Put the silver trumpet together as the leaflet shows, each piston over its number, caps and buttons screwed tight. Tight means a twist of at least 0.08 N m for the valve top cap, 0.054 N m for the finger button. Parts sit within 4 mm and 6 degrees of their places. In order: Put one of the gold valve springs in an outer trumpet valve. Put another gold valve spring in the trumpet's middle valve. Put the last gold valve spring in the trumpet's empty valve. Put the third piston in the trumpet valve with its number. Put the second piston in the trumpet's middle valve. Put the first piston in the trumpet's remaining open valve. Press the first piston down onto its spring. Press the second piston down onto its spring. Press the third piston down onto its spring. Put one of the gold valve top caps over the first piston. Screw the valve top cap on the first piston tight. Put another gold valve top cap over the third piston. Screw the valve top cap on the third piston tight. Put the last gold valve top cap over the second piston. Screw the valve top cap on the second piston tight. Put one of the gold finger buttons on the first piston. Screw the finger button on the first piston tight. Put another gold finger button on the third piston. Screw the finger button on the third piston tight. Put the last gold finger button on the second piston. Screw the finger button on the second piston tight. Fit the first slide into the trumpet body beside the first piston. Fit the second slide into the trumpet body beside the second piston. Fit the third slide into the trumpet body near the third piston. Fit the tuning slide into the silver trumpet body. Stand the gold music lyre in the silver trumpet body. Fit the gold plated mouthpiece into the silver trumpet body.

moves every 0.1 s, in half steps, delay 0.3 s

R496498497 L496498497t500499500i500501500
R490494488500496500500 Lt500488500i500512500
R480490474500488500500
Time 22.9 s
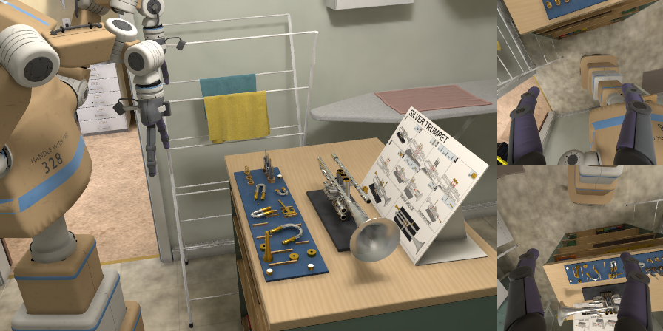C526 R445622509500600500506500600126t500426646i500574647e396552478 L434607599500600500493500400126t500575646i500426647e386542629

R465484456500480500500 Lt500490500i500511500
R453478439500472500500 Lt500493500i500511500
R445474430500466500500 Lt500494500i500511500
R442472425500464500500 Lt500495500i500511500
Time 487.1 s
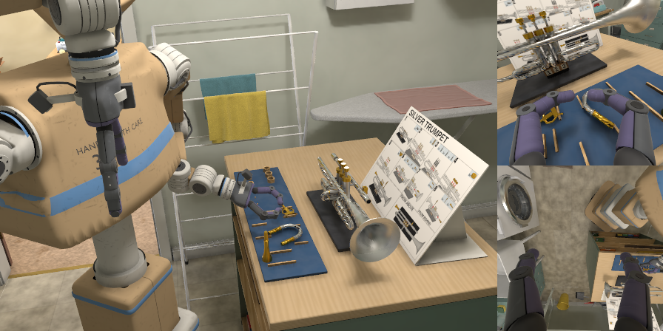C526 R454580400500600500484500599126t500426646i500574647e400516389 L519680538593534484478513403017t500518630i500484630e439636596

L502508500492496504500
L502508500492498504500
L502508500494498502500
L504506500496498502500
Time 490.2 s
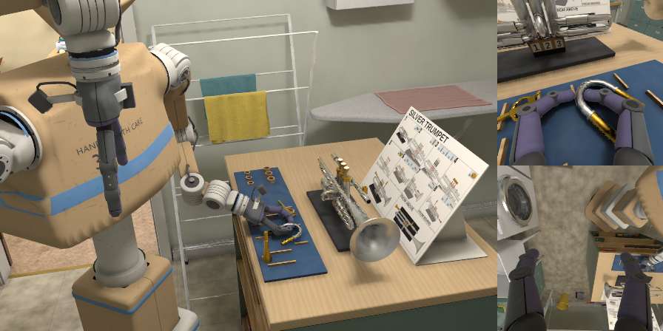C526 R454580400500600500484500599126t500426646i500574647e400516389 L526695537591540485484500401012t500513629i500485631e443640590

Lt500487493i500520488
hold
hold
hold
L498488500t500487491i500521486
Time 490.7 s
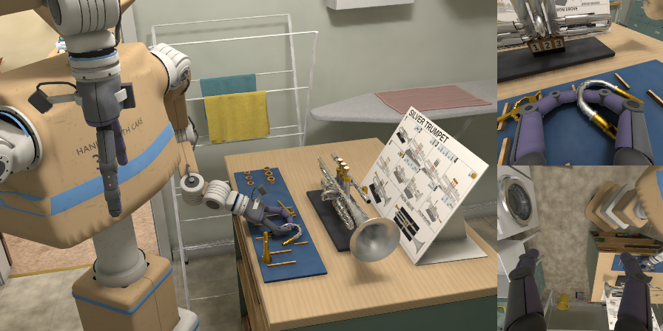C526 R454580400500600500484500599126t500426646i500574647e400516389 L526695537591540485484500401007t500511629i500488629e444640590

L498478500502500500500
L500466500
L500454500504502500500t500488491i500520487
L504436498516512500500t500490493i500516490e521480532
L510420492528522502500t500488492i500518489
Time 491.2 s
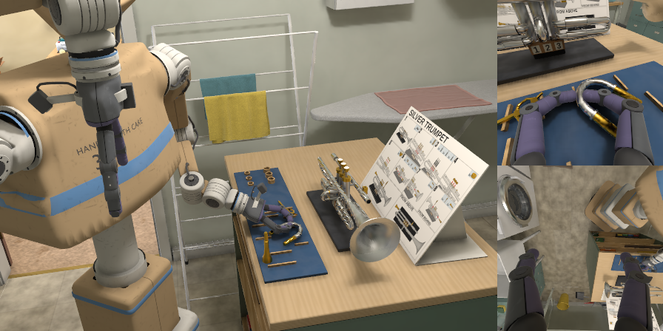C526 R454580400500600500484500599126t500426646i500574647e400516389 L526692537591540485484500401006t500511629i500488629e443639592

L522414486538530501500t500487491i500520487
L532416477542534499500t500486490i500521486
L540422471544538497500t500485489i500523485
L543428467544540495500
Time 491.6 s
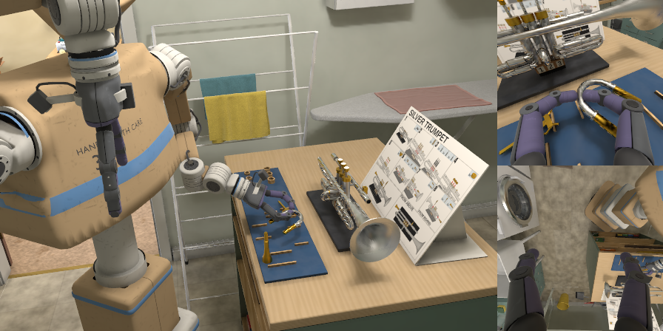C526 R454580400500600500484500599126t500426646i500574647e400516389 L529676535587544480470519407006t500511629i500488629e450634599

L545436465544540495500
L547440463542542495500
L543450465536538495500
L539460469532534495500e602392518
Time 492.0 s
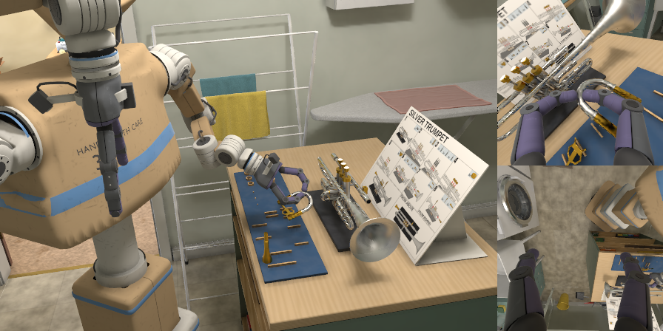C526 R454580400500600500484500599126t500426646i500574647e400516389 L538661528582550471446547430006t500511629i500489630e466628603

L538466471532536493500e586406505
L542468473534538493500
L546470473534540495500
L549470469536542493500
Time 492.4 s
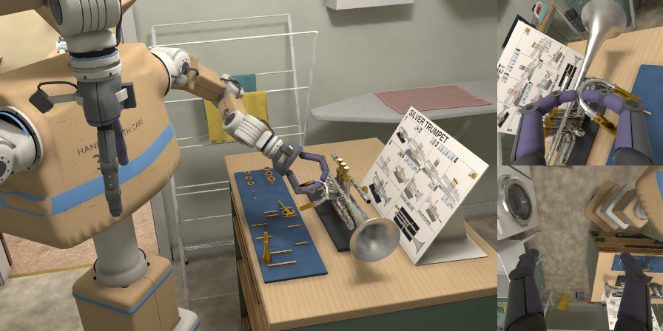C526 R455579400500600500484500599126t500426646i500574647e400516389 L547652521576554465435564458006t500511629i500489630e487609606

L551474465536546491500
L547480463534548489500
L547482461534550487500
L545488463534548487500
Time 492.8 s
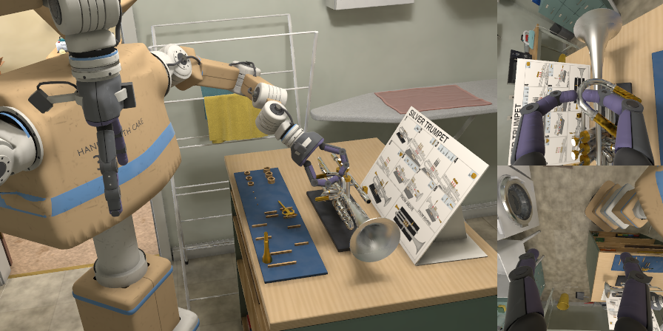C526 R455579400500600500484500599126t500426646i500574647e400516389 L558646515569559458433574496006t500511629i500489630e498604599

L545496465532548485500
L543510467530550484500
L538524471526550482500
L528538480524546482500
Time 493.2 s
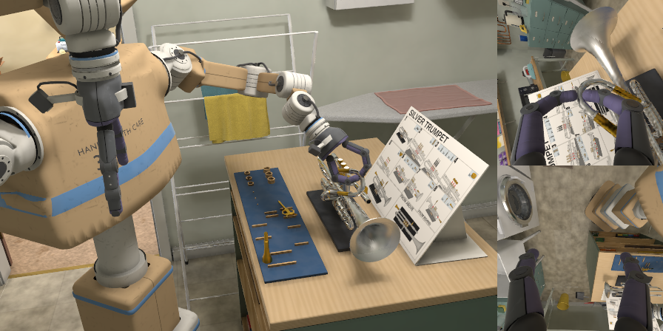C526 R455579400500600500484500599126t500426646i500574647e400516389 L568644507558565451446576537006t500511629i500489630e506604590

L518546486520540484500
L508536494512526490500
L500524498506514494500
L496510500504506496500
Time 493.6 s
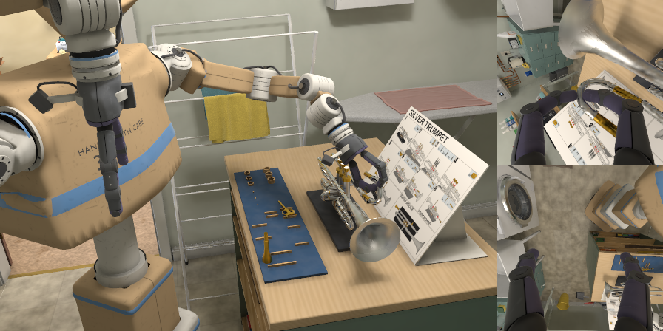C526 R455579400500600500484500599126t500426646i500574647e400516389 L576651501547568444475571566006t500511629i500489630e509606583

L496504500
Lt500484488i500522486
hold
hold
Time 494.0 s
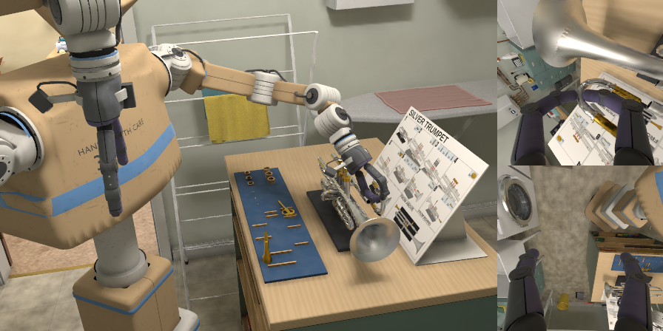C526 R454579400500600500484500599126t500426646i500574647e400516389 L577656500545569443485569571006t500511629i500489630e509607582

hold
hold
L496508500504496498500
L496522498506492498500
L496528496508490496500
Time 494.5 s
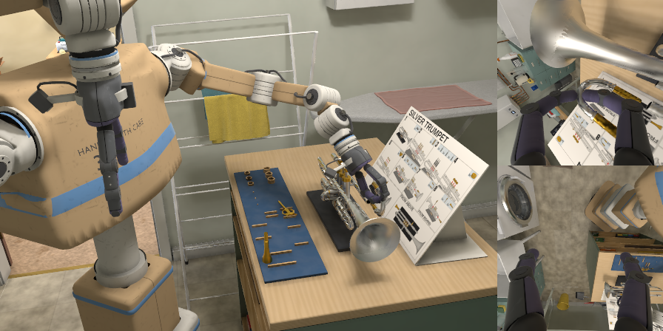C526 R455579400500600500484500599126t500426646i500574647e400516389 L577657500545569443484569571006t500511629i500489630e509607582

L496532498508490496500
L496534498506492498500
L496536500504494498500
L496536500
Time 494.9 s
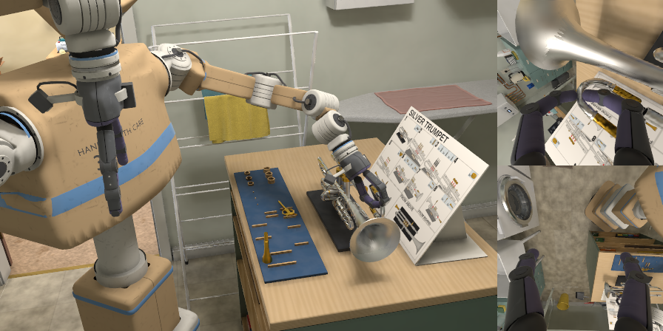C526 R455579400500600500484500599126t500426646i500574647e400516389 L577662500549571449482566573006t500511629i500489630e509610580

L498530500e498508492
L496518502
L496504506
L494500508
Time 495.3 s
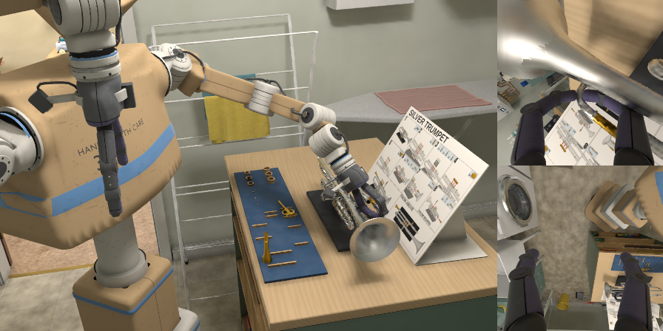C526 R455579400500600500484500599126t500426646i500574647e400516389 L577670500551571452480564574006t500511629i500488630e508613579

L494496510
L494496510
L494496508
hold
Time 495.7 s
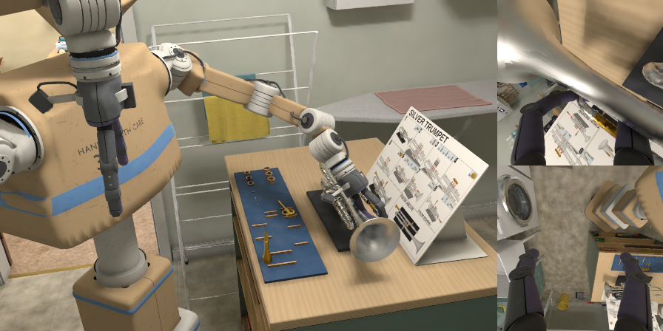C526 R455580400500600500484500599126t500426646i500574647e400516389 L577672501551571452480564574006t500511629i500488630e507613580

L496496502
hold
hold
L494496510
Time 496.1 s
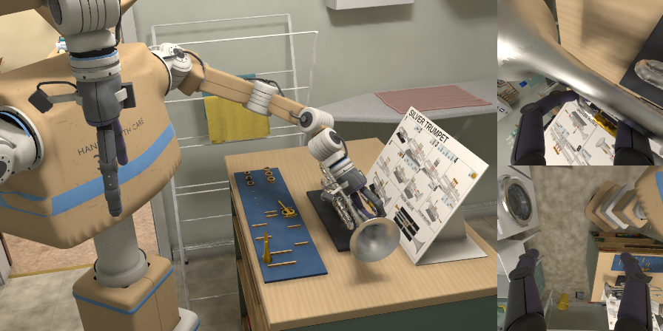C526 R455579400500600500484500599126t500426646i500574647e400516389 L577672503551571452480564574006t500511629i500488630e507612581

L494496520
L492496526
L492496524
L494496524
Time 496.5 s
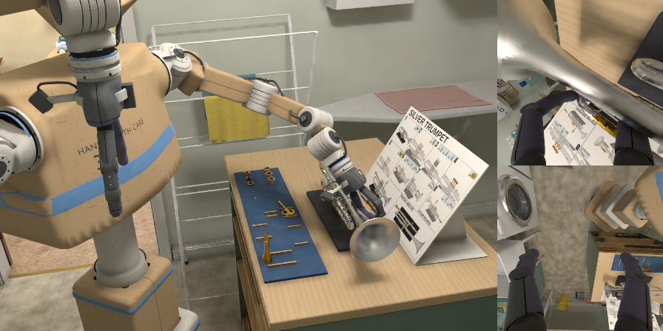C526 R455580400500600500484500599126t500426646i500574647e400516389 L576672505551571452480564574006t500511629i500488630e506612583

L494496522
L494496516
L496496508
L498496504
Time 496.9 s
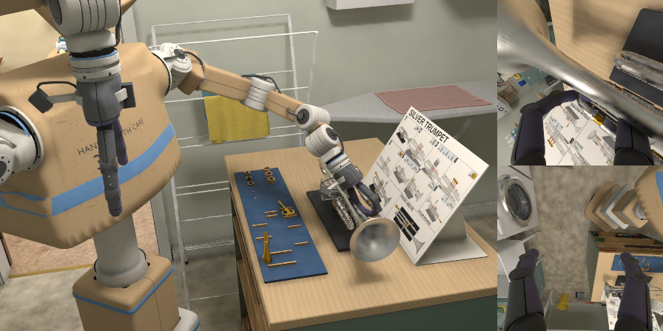C526 R455579400500600500484500599126t500426646i500574647e400516389 L575672511552571452480564574006t500511629i500488630e504611587

L496496502
L496496502
hold
L498496500
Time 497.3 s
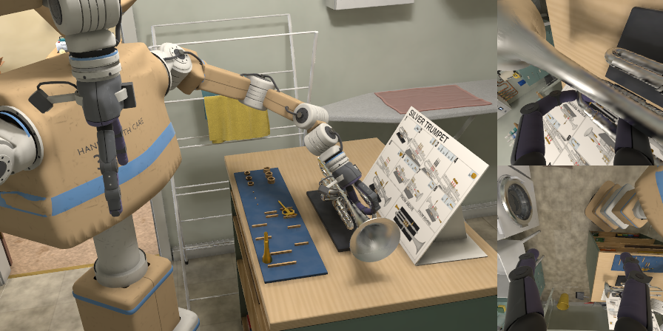C526 R455579400500600500484500599126t500426646i500574647e400516389 L575672512552571452480564574006t500511629i500488630e504611588

hold
Lt500488491i500518490
Lt500496497i500507497
Lt500501500i500499500
Lt500503500i500497500
Lt500505500i500494500
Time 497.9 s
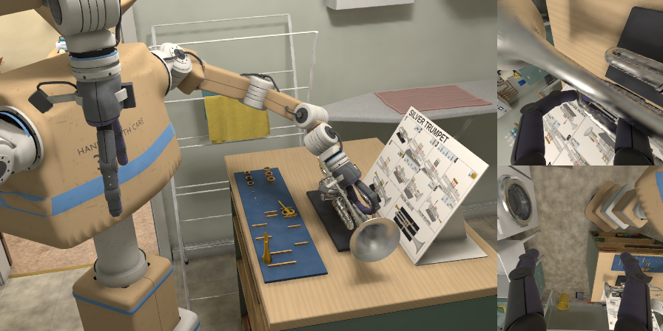C526 R455579400500600500484500599126t500426646i500574647e400516389 L575672512552571452480564574006t500511629i500488631e504611588

Lt500509501i500492500
Lt500509501i500495500
hold
Lt500504500
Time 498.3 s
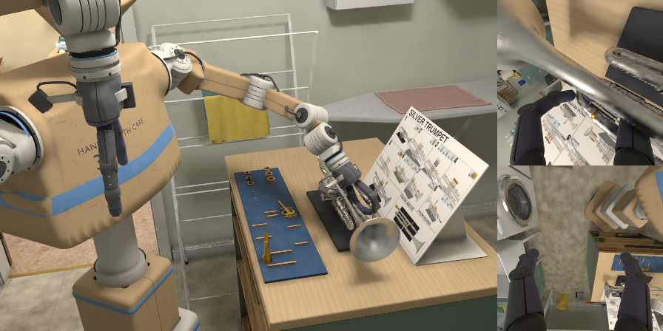C526 R455579400500600500484500599126t500426646i500574647e400516389 L575672512552571452480564574017t500517630i500483631e504610588

Lt500501500
L496496500
L498492508t500499500
L498488516t500498500
L490484524t500497500
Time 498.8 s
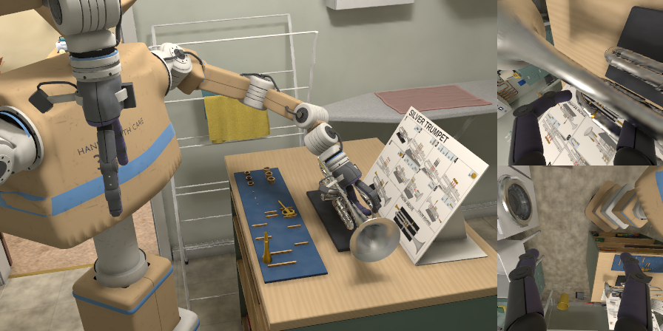C526 R455579400500600500484500599126t500426646i500574647e400516389 L575672512552571452480564574026t500523630i500481631e504610588

L481480530
L475466530
L474448526500498502500t500500499i500501500
L468438525498488514500t500496497i500506497
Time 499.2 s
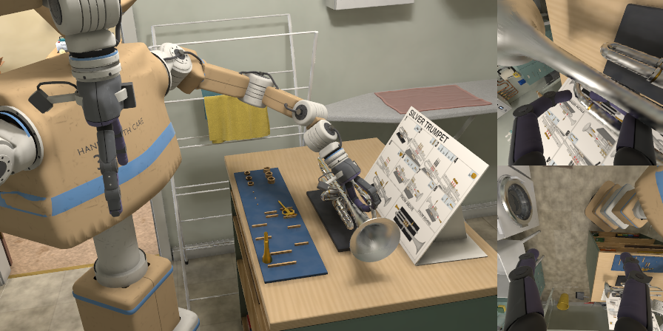C526 R455579400500600500484500599126t500426646i500574647e400516389 L574670517552571452480564574023t500521631i500481631e502608593

L458434529494474524500t500487492i500514493
L443456543495464534500t500486492i500520488
L439482555497460540500t500489495i500515492
L433500563497456542500t500505504i500491506
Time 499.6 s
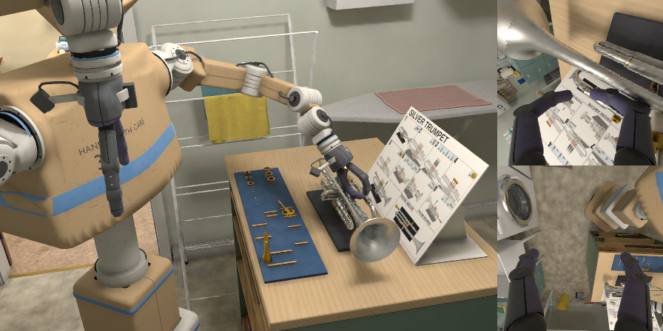C526 R455579400500600500484500599126t500426646i500574647e400516389 L568660522549574454472564572018t500519629i500484629e500600599

L431510565497456540500i500488508
L427518567499454538500
L427522569501452538500
L423528571503452536500
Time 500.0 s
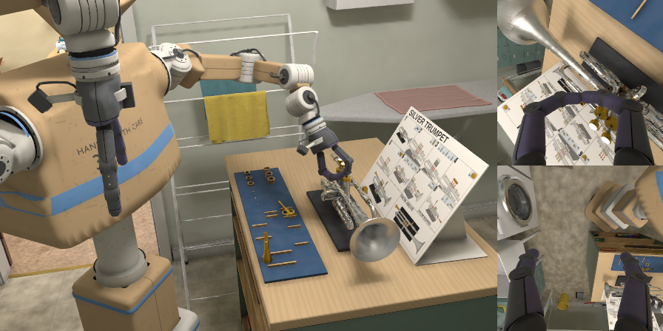C526 R455580400500600500483500599126t500426646i500574647e400516389 L553658536538586466432551553009t500514628i500489628e497594605

L425532569505452534500
L427536567507450532500
L431540565508448530500
L437544559510450528500
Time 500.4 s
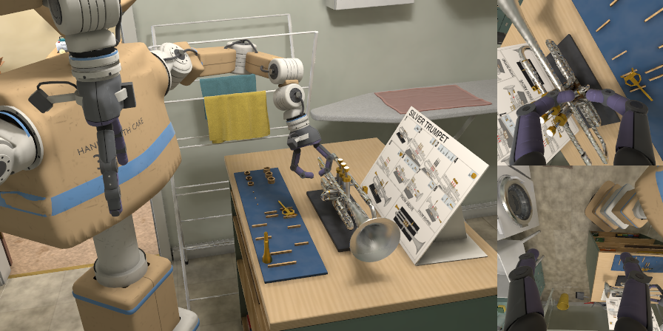C526 R454579400500600500484500599126t500426646i500574647e400516389 L537664551524594478407529524016t500517630i500484631e491588610

L441548555512450526500
L451552545512452524500
L463550533512458520500
L476540520510470512500
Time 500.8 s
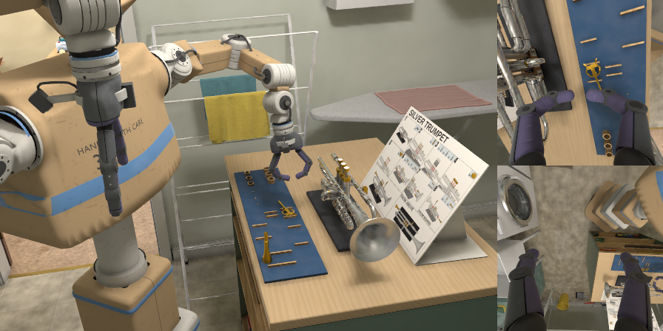C526 R455579400500600500484500599126t500426646i500574647e400516389 L525673564511599490401511492016t500517630i500484631e489587612

L490524508506482506500
L494512502504492504500
L496504498
hold
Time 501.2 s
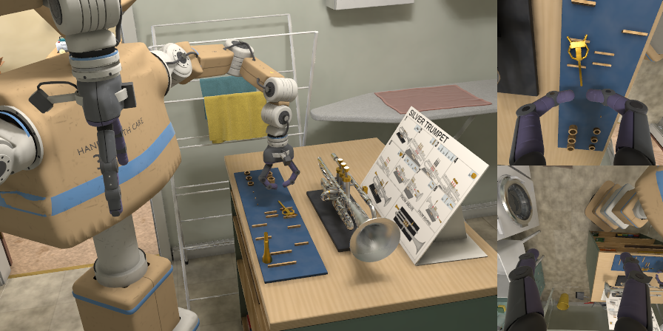C526 R455580400500600500484500599126t500426646i500574647e400516389 L518683570501600499406500466016t500517630i500484631e490592610

L498498500
L498498500500498500500
hold
hold
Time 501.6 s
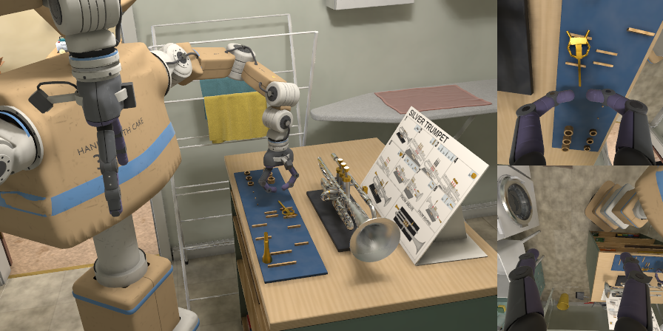C526 R455579400500600500484500599126t500426646i500574647e400516389 L518685570499600500407499464016t500517630i500484631e491593609

hold
hold
L496496498
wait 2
L498496498
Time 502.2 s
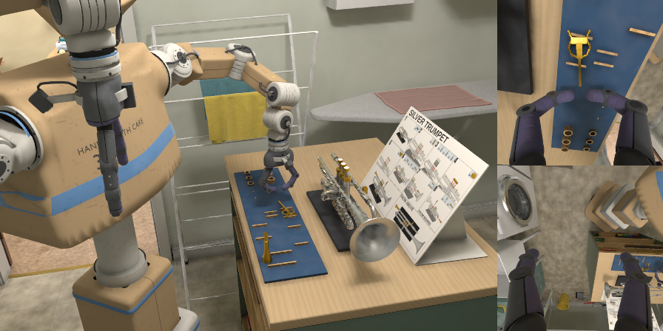C526 R455579400500600500484500599126t500426646i500574647e400516389 L518685570499600500407499463016t500517630i500484631e491593609

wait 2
L500510492502502500500
L504524484502504500500
L504532482e516526480
L502530486502502498500
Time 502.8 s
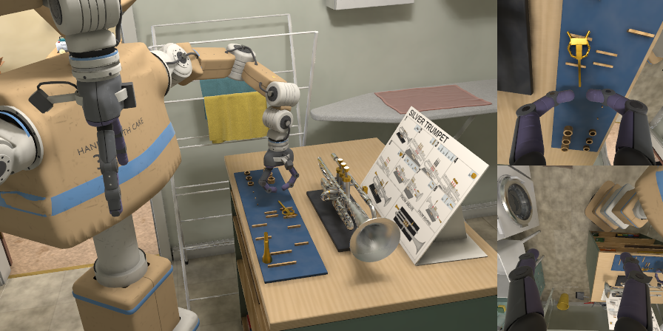C526 R454579400500600500484500599126t500426646i500574647e400516389 L518686570499600501407499463016t500517630i500484631e492594608

L502528492
L498524498
L498518500
L496510500
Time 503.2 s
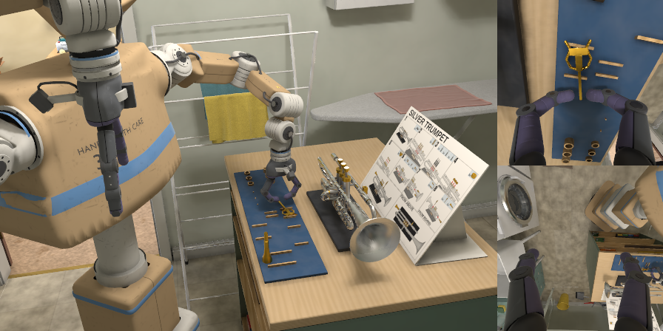C526 R455580400500600500484500599126t500426646i500574647e400516389 L520694567499600502406500465016t500517630i500484631e494600605

L498504498
hold
hold
Lt500495500i500505500
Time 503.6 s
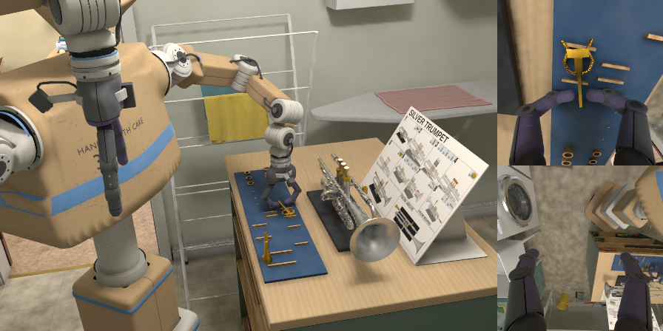C526 R455579400500600500484500599126t500426646i500574647e400516389 L520697567500600502406500465016t500517630i500484631e494601604

hold
Lt500495500i500505500
Lt500497501i500505500
Lt500497501i500505500
Lt500497500i500505500
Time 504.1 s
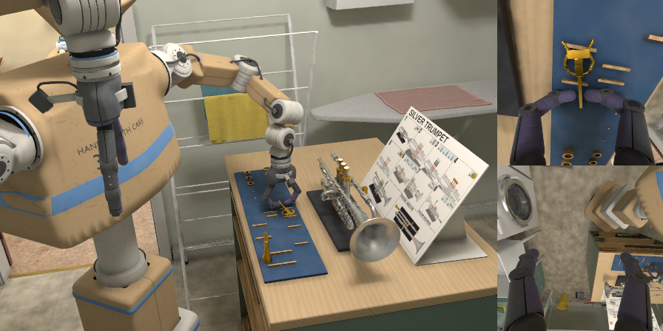C526 R455579400500600500484500599126t500426646i500574647e400516389 L520697567500600502406500465008t500512630i500488631e494601604

Lt500501499i500501499
Lt500499498i500503497
Lt500497497i500506495
Lt500495497i500507496
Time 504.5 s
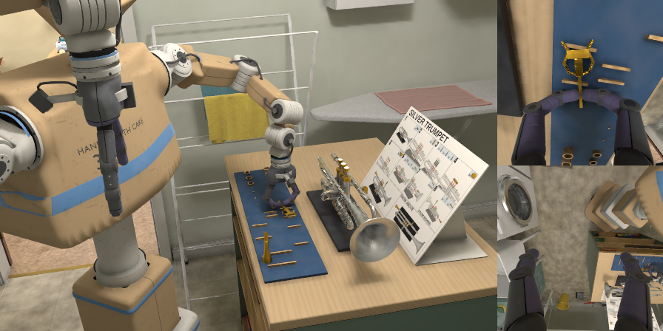C526 R455579400500600500484500599126t500426646i500574647e400516389 L520697567500600502406500465001t500510631i500492631e494601604

hold
hold
L496490500
L496484500t500496498
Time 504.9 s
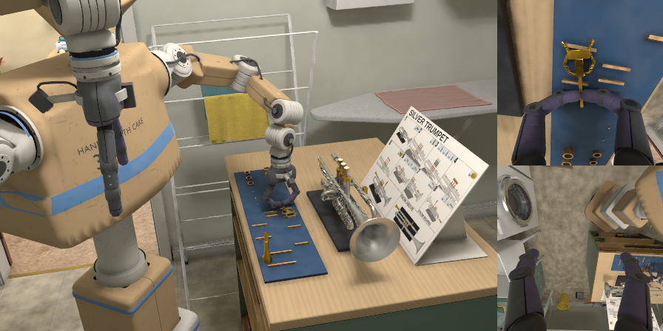C526 R455579400500600500484500599126t500426646i500574647e400516389 L520697567500600502406500465000t500509629i500493629e494601604

L498478498
L498474498
L498474500
L498480500
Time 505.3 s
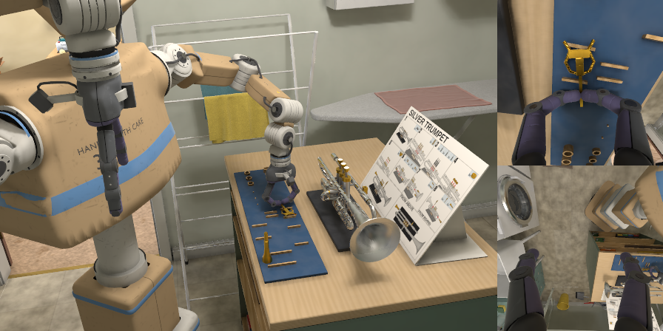C526 R455579400500600500484500599126t500426646i500574647e400516389 L519695567500600502406500465000t500509629i500493630e494600605

L498488500
L498492498
hold
hold
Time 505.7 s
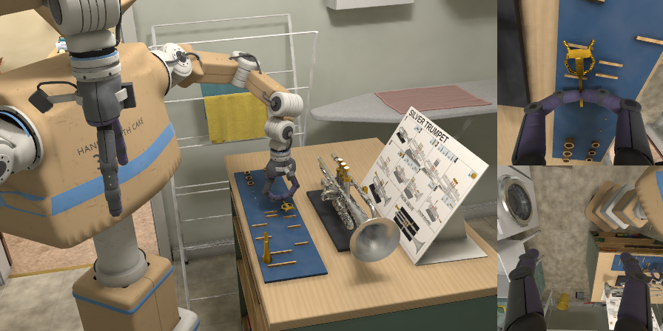C526 R455579400500600500484500599126t500426646i500574647e400516389 L520690567500600502406500465000t500509629i500493630e494598606

hold
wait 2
L494480510
L488466528500502500500
L479468560
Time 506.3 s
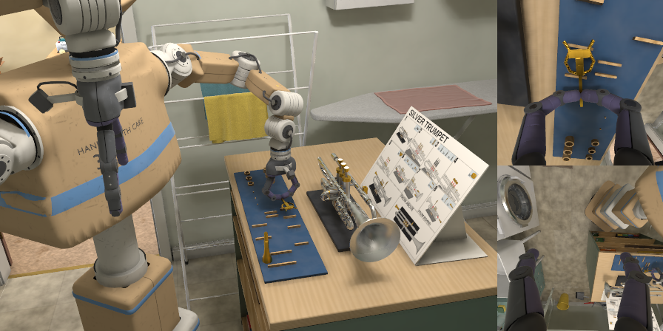C526 R455579400500600500484500599126t500426646i500574647e400516389 L520690567500600502406500465000t500509629i500493630e494598606

L471482588498502500500
L466500605
L468516601496504498500
L475530580
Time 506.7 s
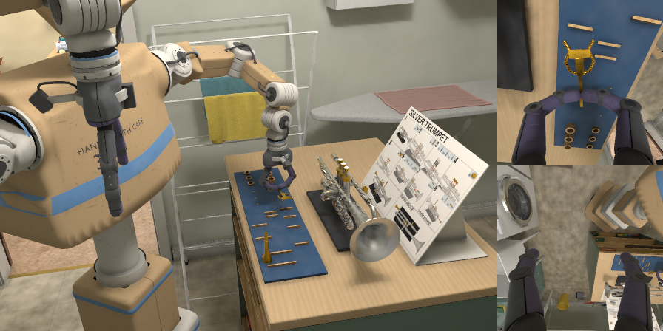C526 R455579400500600500484500599126t500426646i500574647e400516389 L516685579500600502406500466000t500509629i500493630e487587613

L483538552
L490538524
L494534508
L496522500
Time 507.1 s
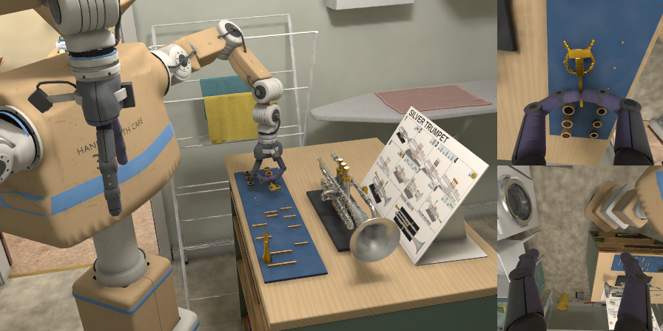C526 R454579400500600500484500599126t500426646i500574647e400516389 L511692596500600500405500468000t500509629i500493630e483578616

L498514498
hold
hold
hold
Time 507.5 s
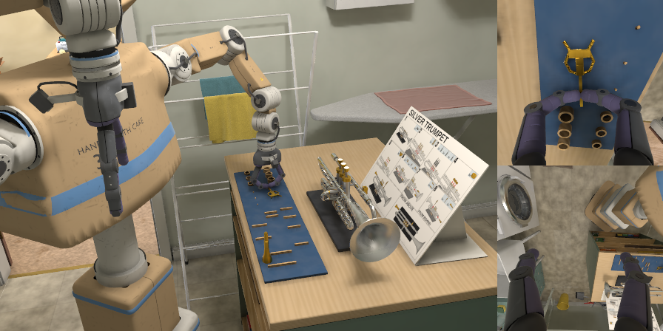C526 R454579400500600500484500599126t500426646i500574647e400516389 L511698597500600500405500468000t500509629i500493630e484582615

Lt500497499i500505498
Lt500499499i500502499
Lt500501500i500499500
Lt500503500i500497500
Lt500506500i500494500
Lt500506501i500493501
Lt500503501
hold
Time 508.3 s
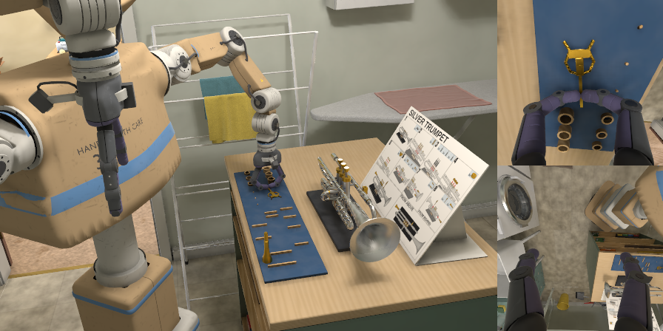C526 R455580400500600500484500599126t500426646i500574647e400516389 L511698597500600500405500468003t500511629i500492629e484583615

hold
L498482500
L498466500t500506501i500494501
L498456496t500514501i500486501
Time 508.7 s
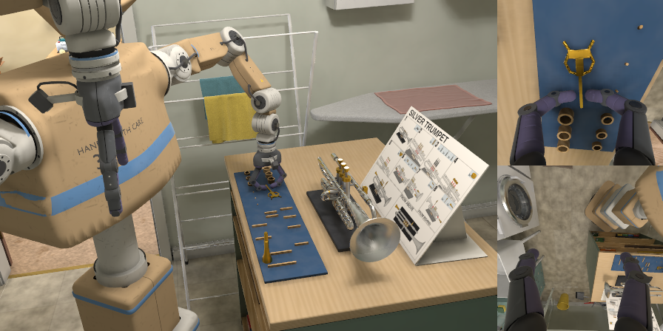C526 R454579400500600500484500599126t500426646i500574647e400516389 L511698597500600500405500468012t500515630i500486630e484583615

L500452490i500487500
L505456470t500507500
L515464448
L519476442i500499500
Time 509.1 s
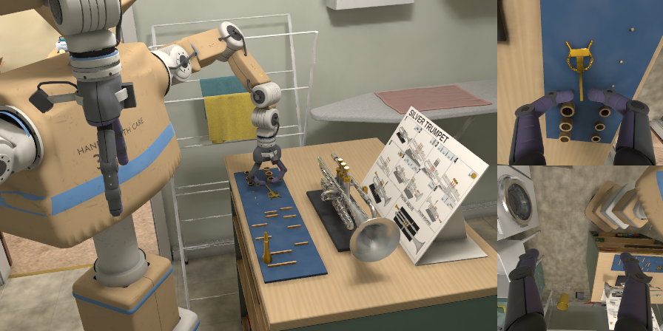C526 R455579400500600500484500599126t500426646i500574647e400516389 L511691597501600500405500468030t500525631i500478631e482577616

L517490446t500500499
L509502462
L502508480
L500506492
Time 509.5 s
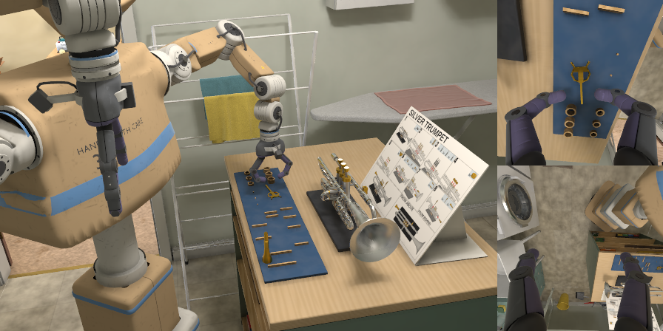C526 R455580400500600500484500599126t500426646i500574647e400516389 L514685587501600500405500468040t500529631i500472631e484581615

hold
L498498498
hold
hold
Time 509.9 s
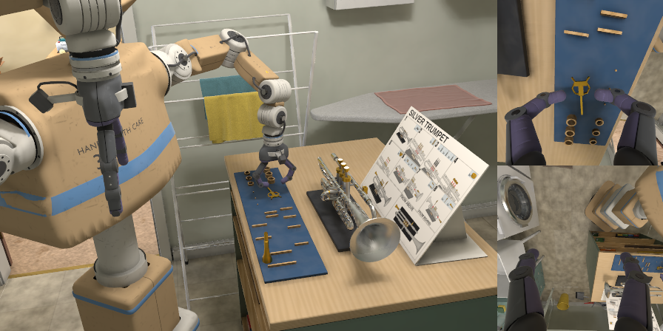C526 R455579400500600500484500599126t500426646i500574647e400516389 L516687583500600500405500468040t500529630i500472631e486584614

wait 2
L496512500
L496526502
L494532502
L496530502
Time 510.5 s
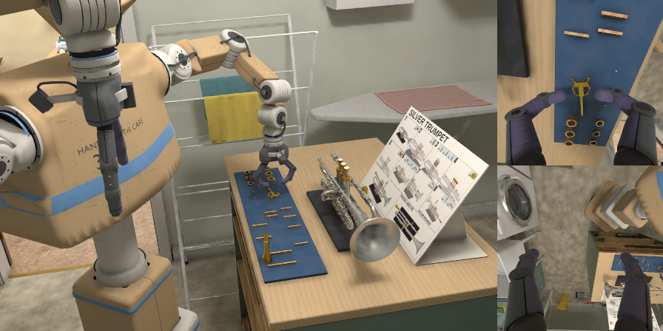C526 R454579400500600500484500599126t500426646i500574647e400516389 L516689583500600500405500468040t500529630i500472631e486585614

L496526500
L496522498
L496516498
L498510500
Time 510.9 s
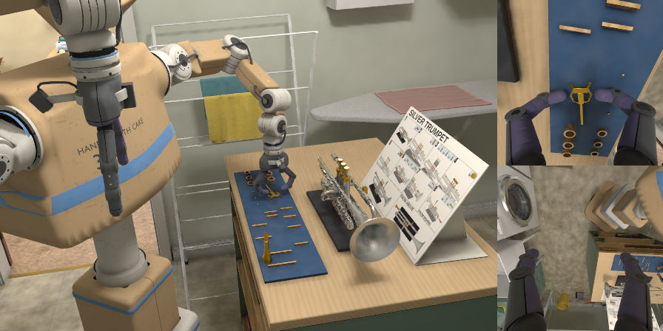C526 R455579400500600500484500599126t500426646i500574647e400516389 L515695583500600500405500468040t500529630i500472631e487589613

hold
hold
Lt500495501i500504501
hold
